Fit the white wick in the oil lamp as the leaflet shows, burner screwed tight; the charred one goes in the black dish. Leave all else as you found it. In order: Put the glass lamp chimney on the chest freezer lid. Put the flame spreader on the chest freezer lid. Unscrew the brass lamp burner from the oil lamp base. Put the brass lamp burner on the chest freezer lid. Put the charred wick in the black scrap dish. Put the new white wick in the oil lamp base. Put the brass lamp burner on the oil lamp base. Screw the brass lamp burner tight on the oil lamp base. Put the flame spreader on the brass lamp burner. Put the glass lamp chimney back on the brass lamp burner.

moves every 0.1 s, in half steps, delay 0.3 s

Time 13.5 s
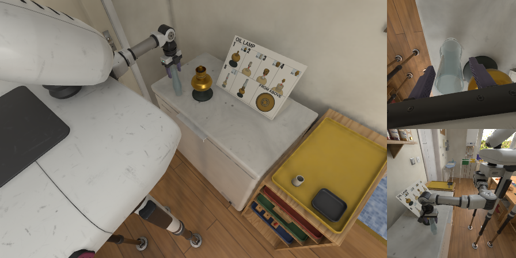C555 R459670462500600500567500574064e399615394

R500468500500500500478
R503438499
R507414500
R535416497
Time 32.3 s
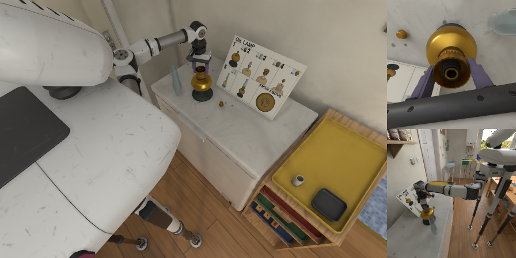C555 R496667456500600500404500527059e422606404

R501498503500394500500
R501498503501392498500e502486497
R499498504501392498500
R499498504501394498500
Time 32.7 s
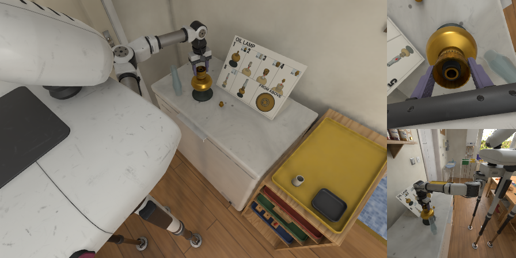C555 R497667456500600500412500453059e423602403

R499498504501394498500
R499496504501394498500
R499496504503416499514
R501498503503456499512
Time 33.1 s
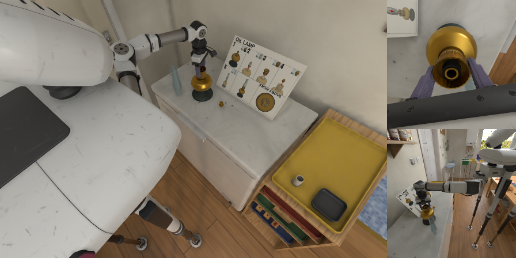C555 R497667456500600500460500409059e424599402

hold
hold
hold
R499498502500500500500
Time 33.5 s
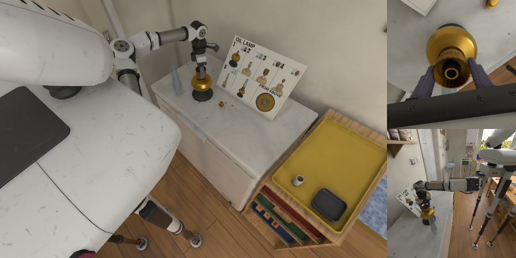C555 R497667456500600500516499401059e425596402

R499498502500522500500
R500500500500564500500
R499502497500596500500
R498502499499606502500
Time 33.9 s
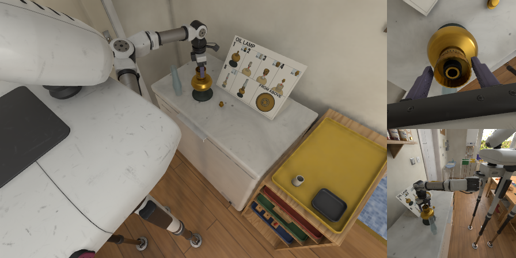C555 R496667456500600500515500401071e425595401

R500500500500606500500
R500502500500606500500
R500502500500606500500
R500502500500606500500
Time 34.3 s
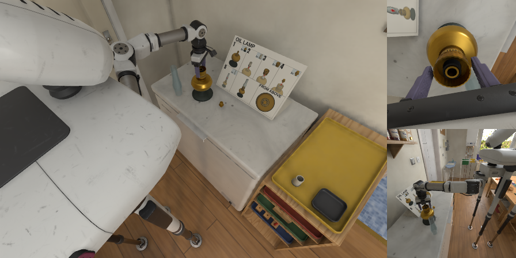C555 R496667456500600500451500413071e424599402

R500500500502606501500
R500500500502606501500
R501500498500606500500
R500500500500606500500
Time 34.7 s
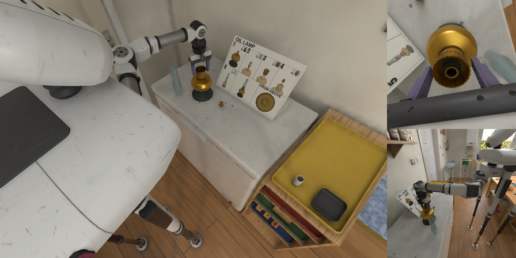C555 R496667456501600500404501471071e423603403

R500500500500606500500
R500500500499606502500
R500500500499606502500
R500502500500606500500
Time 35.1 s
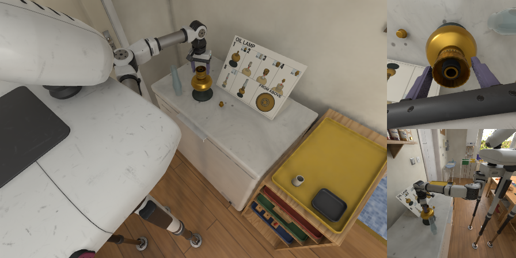C555 R496667456501600500411500545071e422606404

R500502500500606500500
R500500500500606500500
R501500498500608500500
R500500500500608500500
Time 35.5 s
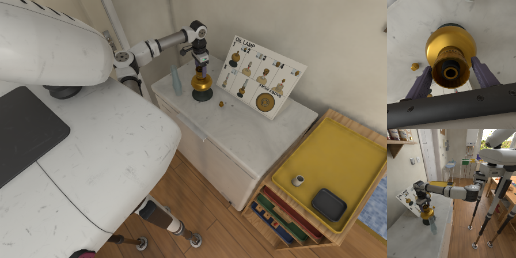C555 R496667456500600500466500594071e422609405

R500500500500606500500
R500500500500606500500
R500502500500584500500
R500500500500542500500
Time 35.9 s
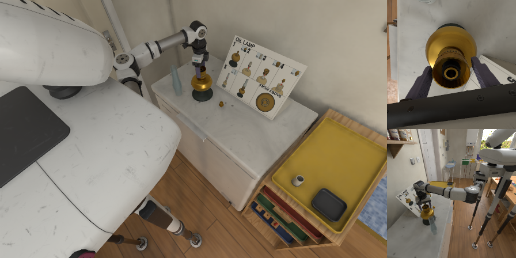C555 R497667456501600500541500591071e421612405

hold
hold
R500500500499500502500
hold
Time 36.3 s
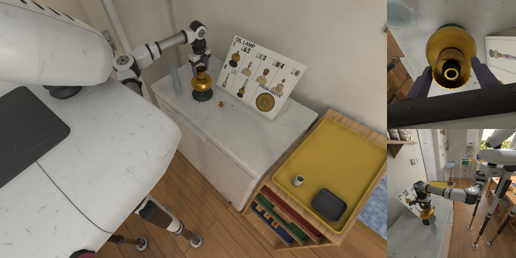C555 R496667456501600500578499562071e421613405

R500500500500500500500
R500500500500500500476
hold
hold
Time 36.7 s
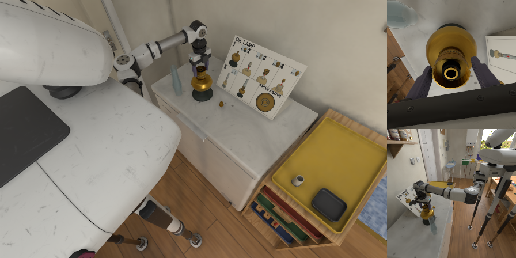C555 R497667456500600500578500562071e422613405

hold
hold
R500500500
R500500500501476498500
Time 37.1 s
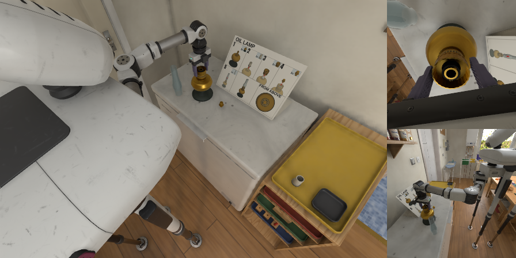C555 R497667456500600500578500562060e422613405

R500500500501436498500
R500500500500406500500
R500500500500396500500
R502500501502394501500
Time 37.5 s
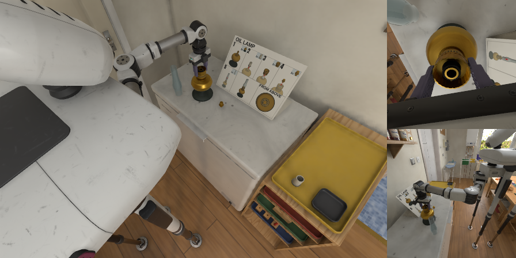C555 R496667456500600500570500571059e421613405

R502500501502394501500e499492497
R502500501500394500500
R501500503501394498500
R501500503503394499500
